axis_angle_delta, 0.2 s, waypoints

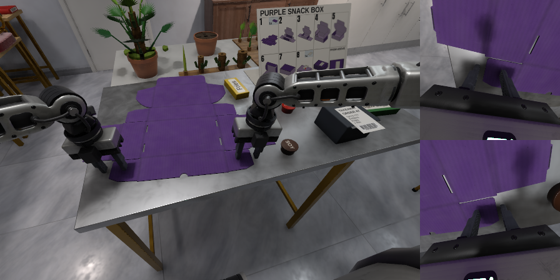R 413 -224 15, 2 8 -100, -17 -98 -8, 45. L 477 146 15, -1 -8 -100, -17 -98 8, 45. Base. Camera 115 -23 436, 66 -20 -73, -28 -96 0

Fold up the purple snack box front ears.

right position: 0.0 0.0 -0.4; rotation: 0.83 0.55 0.01 0.2; gripper: 4.5
left position: 0.0 -0.2 -0.4; rotation: -0.56 0.83 0.02 0.2; gripper: 4.5
base: 0.0 0.0 0.0
